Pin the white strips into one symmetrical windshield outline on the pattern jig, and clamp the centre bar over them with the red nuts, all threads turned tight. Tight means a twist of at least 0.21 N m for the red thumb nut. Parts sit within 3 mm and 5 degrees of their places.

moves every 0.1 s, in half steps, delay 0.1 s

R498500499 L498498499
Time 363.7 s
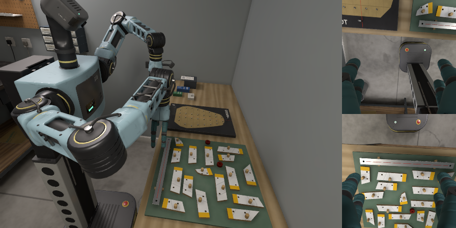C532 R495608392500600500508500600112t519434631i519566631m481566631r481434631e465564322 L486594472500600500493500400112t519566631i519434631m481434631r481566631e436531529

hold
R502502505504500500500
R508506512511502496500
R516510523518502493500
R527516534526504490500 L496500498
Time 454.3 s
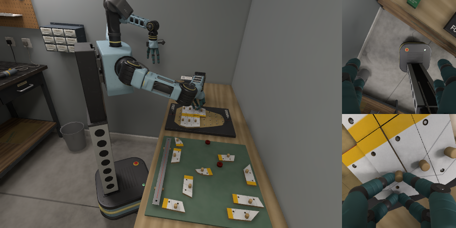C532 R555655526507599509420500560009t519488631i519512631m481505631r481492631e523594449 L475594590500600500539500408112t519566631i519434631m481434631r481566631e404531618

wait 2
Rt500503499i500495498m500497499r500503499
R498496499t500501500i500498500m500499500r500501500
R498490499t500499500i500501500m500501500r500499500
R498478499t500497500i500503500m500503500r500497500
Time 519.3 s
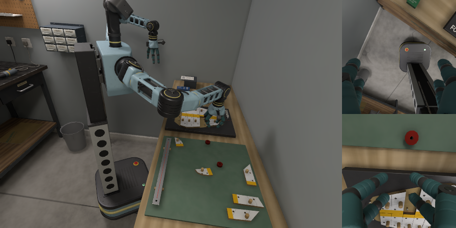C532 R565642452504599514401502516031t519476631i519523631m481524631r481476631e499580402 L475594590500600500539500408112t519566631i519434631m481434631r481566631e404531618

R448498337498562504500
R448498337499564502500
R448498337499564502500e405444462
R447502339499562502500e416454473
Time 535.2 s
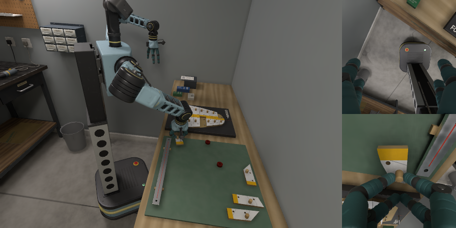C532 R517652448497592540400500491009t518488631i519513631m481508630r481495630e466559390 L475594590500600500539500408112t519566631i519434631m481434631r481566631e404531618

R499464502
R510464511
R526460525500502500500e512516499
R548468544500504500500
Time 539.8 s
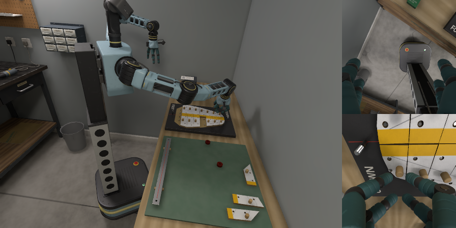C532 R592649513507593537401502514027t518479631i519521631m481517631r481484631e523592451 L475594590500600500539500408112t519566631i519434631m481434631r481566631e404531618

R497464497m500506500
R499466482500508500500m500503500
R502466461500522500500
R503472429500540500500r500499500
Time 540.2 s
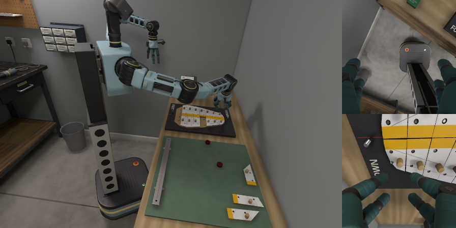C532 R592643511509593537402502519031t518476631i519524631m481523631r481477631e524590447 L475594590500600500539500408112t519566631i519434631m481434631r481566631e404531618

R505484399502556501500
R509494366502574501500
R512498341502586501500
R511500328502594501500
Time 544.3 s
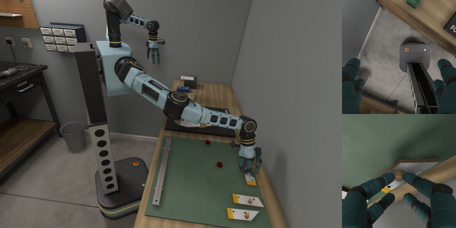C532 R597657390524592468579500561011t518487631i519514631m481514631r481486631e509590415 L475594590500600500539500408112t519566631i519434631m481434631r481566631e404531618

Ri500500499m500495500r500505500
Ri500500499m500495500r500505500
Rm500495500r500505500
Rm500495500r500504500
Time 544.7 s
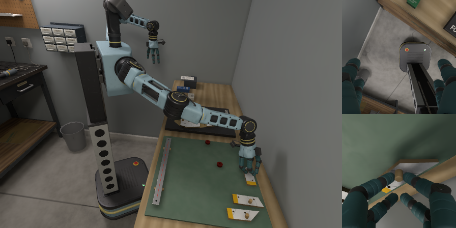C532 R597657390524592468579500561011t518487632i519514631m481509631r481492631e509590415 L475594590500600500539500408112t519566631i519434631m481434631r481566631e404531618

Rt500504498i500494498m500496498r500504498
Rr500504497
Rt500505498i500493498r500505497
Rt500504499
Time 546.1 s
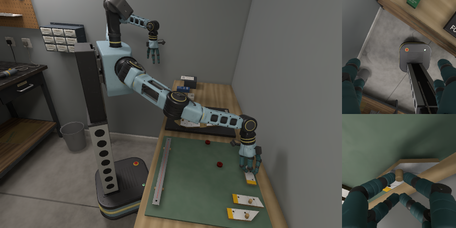C532 R598654390524592468579500561009t518488631i519513631m481507630r481494631e509589414 L475594590500600500539500408112t519566631i519434631m481434631r481566631e404531618

R496444500
R497450501
R497462501500498500500
R497464512500488500500
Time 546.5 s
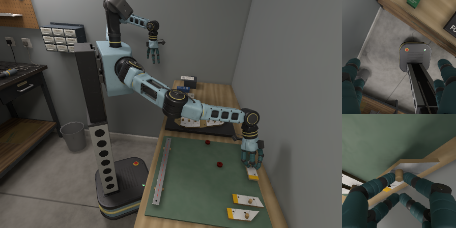C532 R597647390524592468579500561009t518488631i519513631m481507630r481494631e508586412 L475594590500600500539500408112t519566631i519434631m481434631r481566631e404531618

R499460526500476500500
R499466546500456500500
R499480565500438500500
R499492585500416500500e471482472
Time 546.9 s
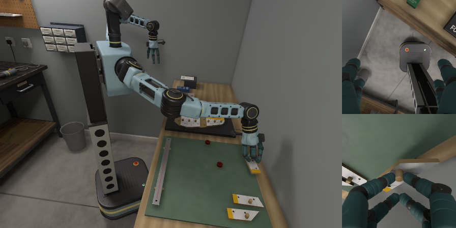C532 R598641397531591474564500577009t518488631i519513631m481507630r481494631e504584408 L475594590500600500539500408112t519566631i519434631m481434631r481566631e404531618

R498496602500400500500
R496498612502392501500
R493498615502388501500
R491498614503386499500
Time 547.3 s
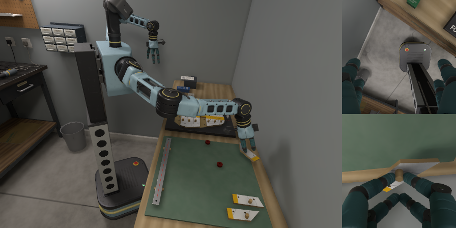C532 R598641415540592495510501599009t518488631i519513631m481507630r481494631e501582404 L475594590500600500539500408112t519566631i519434631m481434631r481566631e404531618

R486498614503386499500
R484498613503386499500
R481498612502386501500
R478498608502386501500
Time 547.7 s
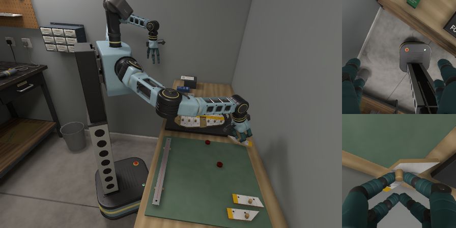C532 R596641432536592518454501589009t518488631i519513631m481507630r481494631e501582405 L475594590500600500539500408112t519566631i519434631m481434631r481566631e404531618

R474498607502386501500
R470498603503388499500
R464498600503388499500
R459498596500388500500
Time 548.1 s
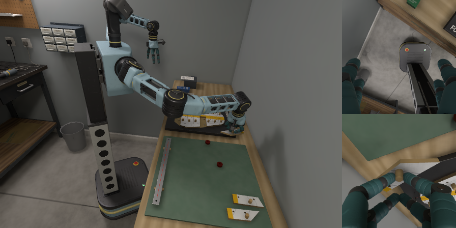C532 R591641452513591538406500534009t518488631i519513631m481507630r481494631e509586413 L475594590500600500539500408112t519566631i519434631m481434631r481566631e404531618

R457498592500386500500
R454498589500386500500
R451498585500388500500
R448498582500388500500
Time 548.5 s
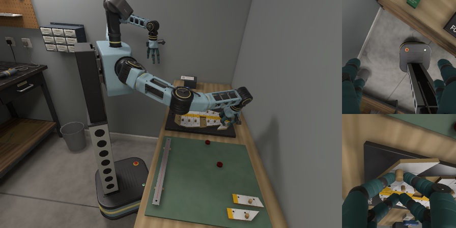C532 R584641466490592539403500476009t518488631i519513631m481507630r481494631e515588422 L475594590500600500539500408112t519566631i519434631m481434631r481566631e404531618

R445498579500388500500
R443496573502388501500
R440496570500388500500
R439498567500388500500
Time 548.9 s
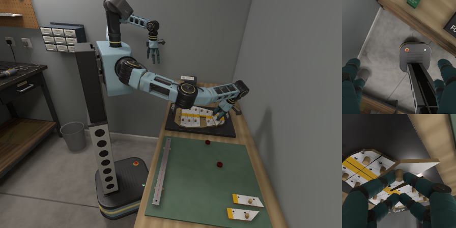C532 R575641479468591525438500421009t518488631i519513631m481507630r481494631e521588434 L475594590500600500539500408112t519566631i519434631m481434631r481566631e404531618

R438498566500388500500
R435498563499388502500
R434498560500388500500e512488547
R433496558500388500500e513472541
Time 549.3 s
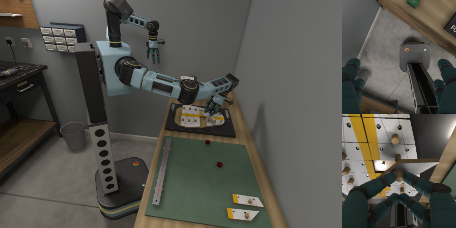C532 R564641489460592500500500400009t518488631i519513631m481507630r481494631e523588444 L475594590500600500539500408112t519566631i519434631m481434631r481566631e404531618

R431498557500388500500e513458539
R432498555499388502500e512456542
R430498554499388502500e507458538
R429498556501390503500e506462540
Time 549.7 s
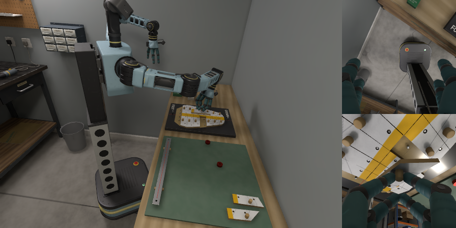C532 R553641499469592474562499421009t518488631i519513631m481507630r481494631e525583450 L475594590500600500539500408112t519566631i519434631m481434631r481566631e404531618

R427498555501390503500e503462537
R425500554499390502500e502470540
R425498554499390502500
R425500556500390500500
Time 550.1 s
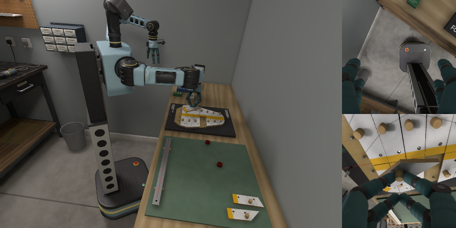C532 R540640509494591459599499484009t518488631i519513631m481507630r481494631e526575458 L475594590500600500539500408112t519566631i519434631m481434631r481566631e404531618

R426500557502392501500
R430504554502400501500
R438510547501412503500
R451522535499432502500
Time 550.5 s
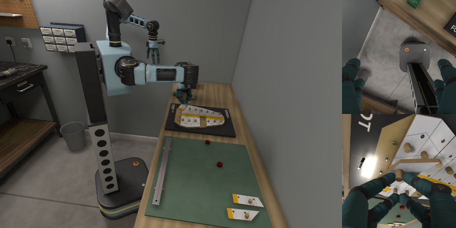C532 R529641519518591464590499543009t518488631i519513631m481507630r481494631e526574464 L475594590500600500539500408112t519566631i519434631m481434631r481566631e404531618

R465530524499452502500
R481528513502474501500
R491518505
hold
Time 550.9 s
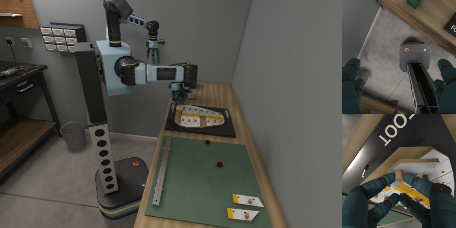C532 R525646522525591468579500562009t518488631i519513631m481507630r481494631e525575467 L475594590500600500539500408112t519566631i519434631m481434631r481566631e404531618

hold
R497500497500500500500
hold
R499500497
hold
R498506499498500499500
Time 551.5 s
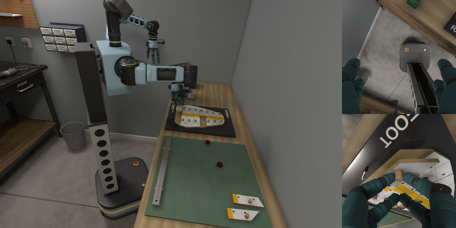C532 R525646522525591468579500562009t518488631i519513631m481507630r481494631e525576467 L475594590500600500539500408112t519566631i519434631m481434631r481566631e404531618

R497514501494500495500
R497522501492500492500
R497522501
R498520499
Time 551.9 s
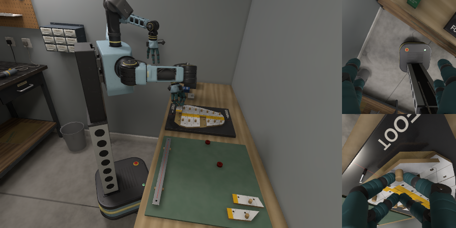C532 R525649523527590465579500562009t518488631i519513631m481507630r481494631e525577470 L475594590500600500539500408112t519566631i519434631m481434631r481566631e404531618

R498516499
R499514497
R499512497
R499512497
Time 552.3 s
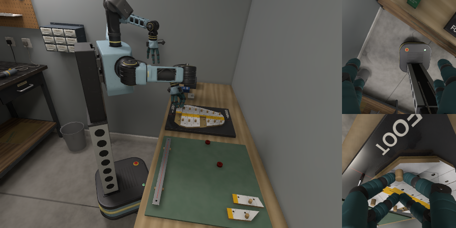C532 R525652523528589465579500562009t518488631i519513631m481507630r481494631e524578471 L475594590500600500539500408112t519566631i519434631m481434631r481566631e404531618

R499510497
R498508499
hold
hold
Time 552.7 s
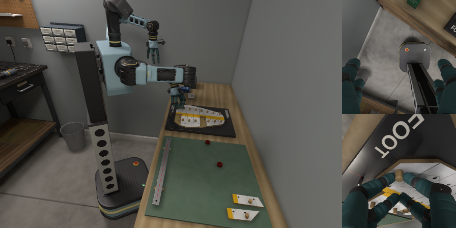C532 R525654523528589465579500562009t518488631i519513631m481507630r481494631e524579472 L475594590500600500539500408112t519566631i519434631m481434631r481566631e404531618

hold
Rt500502500i500496499m500498499r500502499
R499498497t501500500i500499500m500501500r500501500
R499490497t500498500i500502500m500502500r500498500
R499478497t500496500i500504500m500504500r500495500
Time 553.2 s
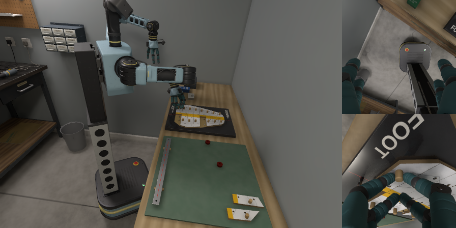C532 R525654523528589465579500562010t518488631i519513631m481507631r481494631e524579471 L475594590500600500539500408112t519566631i519434631m481434631r481566631e404531618

R499462497t500489499i500511499m500512500r500486500
R499450497m500514500r500485500
R499456497t500493500i500507500m500512500r500488500
R502464496500504500500i500502500r500493500
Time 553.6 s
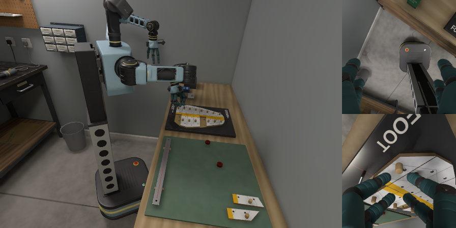C532 R524649523528589465579499562027t519479631i519521631m481517631r481483631e525577471 L475594590500600500539500408112t519566631i519434631m481434631r481566631e404531618

R502468486499512502500
R504466471500526500500e503472484 Le503500497
R509472449500546500500e504470471
R513484427498566499500e505478454
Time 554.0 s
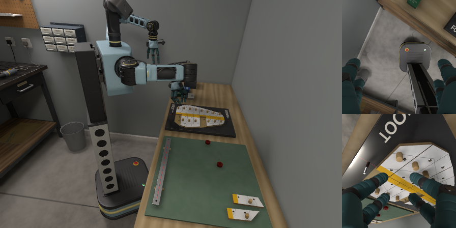C532 R525642520525589463584499555031t519476631i519524631m481523631r481477631e525572467 L475595590500600500539500408112t519566631i519434631m481434631r481566631e404531618

R518494405497588501500e506494428
R521500389497604501500
R524498382497614501500
R525500380497618501500
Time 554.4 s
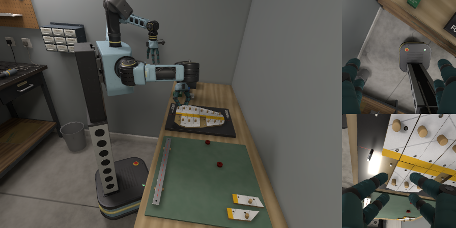C532 R528641505503589455600500506031t519476631i519524631m481523631r481477631e526571453 L475594590500600500539500408112t519566631i519434631m481434631r481566631e404531618

R525498380497618501500
R524500382497618501500
R525500384497618501500
R526500387497618503500
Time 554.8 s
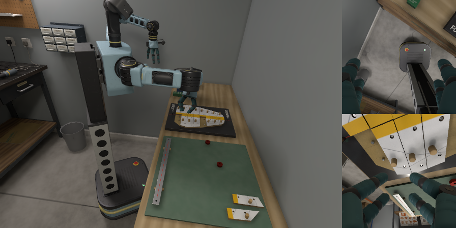C532 R532640485472589463580500440031t519476631i519524631m481523631r481477631e521573432 L475594590500600500539500408112t519566631i519434631m481434631r481566631e404531618

R528498388497618503500e448504396
R530498389497616503500e439502401
R532498389497616501500e434502407
R532500389499616502500
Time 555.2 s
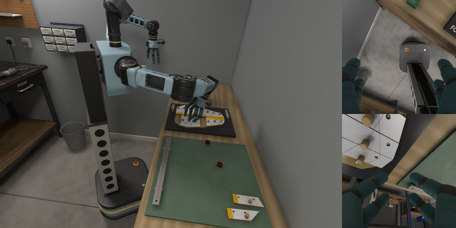C532 R537640466454588489523500403031t519476631i519524631m481523631r481477631e511574414 L475594590500600500539500408112t519566631i519434631m481434631r481566631e404530618

R534498388499616502500
R534498388499616502500
R537498387499616502500
R539500388499616502500
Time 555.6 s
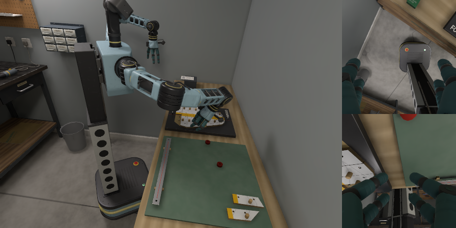C532 R543640448456587522455500411031t519476631i519524631m481523631r481477631e498575402 L475594590500600500539500408112t519566631i519434631m481434631r481566631e404531618

R540500386500616500500
R540498386500616500500
R541498384500618500500
R539498384500618500500
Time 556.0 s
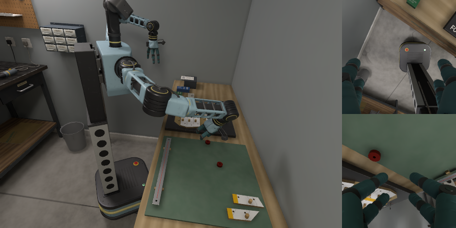C532 R551640429480587545409500460031t519476631i519524631m481523631r481476631e486576394 L475594590500600500539500408112t519566631i519434631m481434631r481566631e404531618

R541498383501618498500e435504478
R540498380501616498500e441506480
R541498378501616498500e448506483
R541498378501616498500e455504489
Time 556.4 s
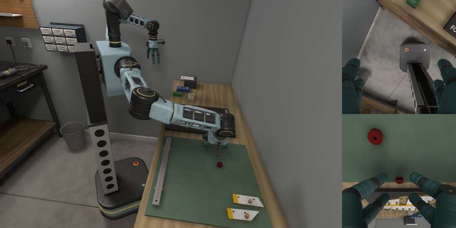C532 R558640412509586549402499519031t519476631i519524631m481523631r481476631e478576391 L475594590500600500539500408112t519566631i519434631m481434631r481566631e404531618

R539498377501618498500
R539498377499618497500
R536498376499618497500
R537498377497616497500
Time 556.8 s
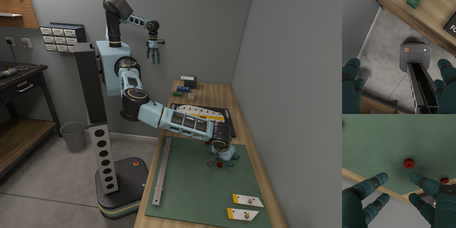C532 R567641387541586529444499583031t519476631i519524631m481523631r481476631e471575389 L475594590500600500539500408112t519566631i519434631m481434631r481566631e404530618

R536498376497618497500
R536496376497618497500
R533496377497618497500
R532500379497616497500
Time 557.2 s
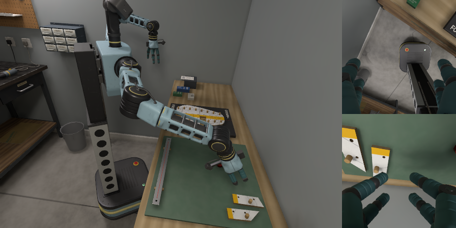C532 R573640364551586496510499600031t519476631i519524631m481523631r481476631e476573391 L475594590500600500539500408112t519566631i519434631m481434631r481566631e404530618

R529522390496606498500
R524544406496592498500
R518556429494572499500
R513552451494552499500
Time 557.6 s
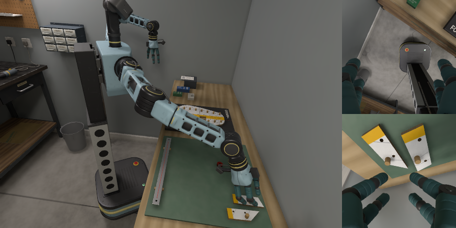C532 R577645345540586468564499577031t519476631i519524631m481523631r481476631e491578397 L475594590500600500539500408112t519566631i519434631m481434631r481566631e404531618

R507534475496530500500
hold
hold
hold
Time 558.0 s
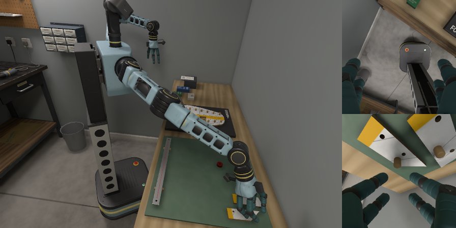C532 R579650340534585460577499564031t519476631i519524631m481523631r481476631e498582402 L475594590500600500539500408112t519566631i519434631m481434631r481566631e404531618

hold
hold
hold
R496510500t500505500i500495500m500496500r500505500
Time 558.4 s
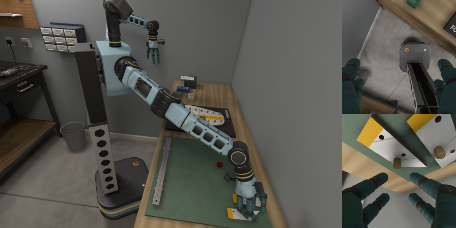C532 R579651340533585459577500564031t519476631i519524631m481523631r481476631e499582402 L475594590500600500539500408112t519566631i519434631m481434631r481566631e404531618

R493522501
R491530500t500505500i500495500m500496500
R496526500t500506500i500495500m500496500r500505500
R497518501t500505500i500495500m500496500r500505500
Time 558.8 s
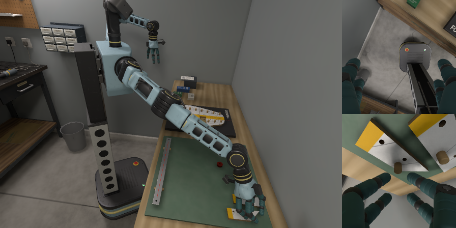C532 R578654340534585459577500564021t519481631i519519631m481520631r481481631e500584404 L475594590500600500539500408112t519566631i519434631m481434631r481566631e404531618

R497510501t500505500i500495500m500496500r500505500
Rt500506500i500495500m500496500r500505500
Rt500506500i500495500m500496500r500505500
Rt500501499i500498500m500496500r500505500
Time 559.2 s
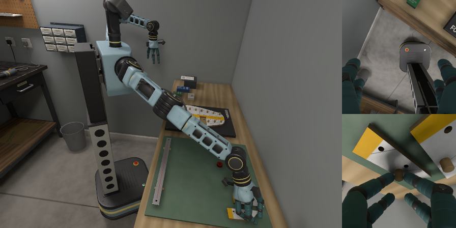C532 R578657340534585459577500564011t519487631i519514631m481516631r481486631e501586405 L475594590500600500539500408112t519566631i519434631m481434631r481566631e404531618

Rt500499499i500500499m500496500r500505500
Ri500500499m500496500r500505500
Rm500496501r500505500
Rm500496500r500505500
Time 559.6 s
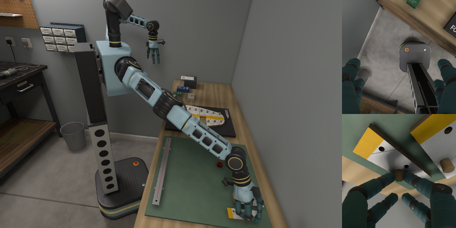C532 R578657340533585459577500564011t519487631i519514631m481511631r481491631e501586405 L475594590500600500539500408112t519566631i519434631m481434631r481566631e404531618

Rm500496500r500503500
Rm500495500
Rt500503499i500495499m500495498r500504498
Rr500505497
Rt500503499m500495497r500506497
Rt500503499
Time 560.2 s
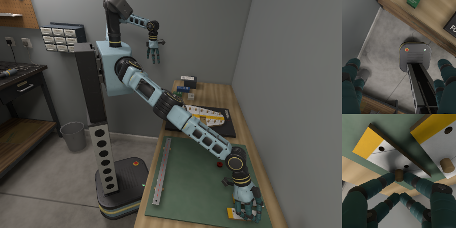C532 R578657340533585459577500564010t519487631i519513631m481508631r481495631e501586405 L475594590500600500539500408112t519566631i519434631m481434631r481566631e404531618

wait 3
R497492501
R497486501
R497476501
R497464501
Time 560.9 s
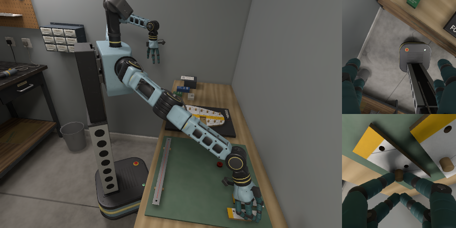C532 R578656340533585459577500564010t519488631i519513631m481508631r481495631e500585404 L475594590500600500539500408112t519566631i519434631m481434631r481566631e404531618

R497452503
R495442502
R495450502
R497462503
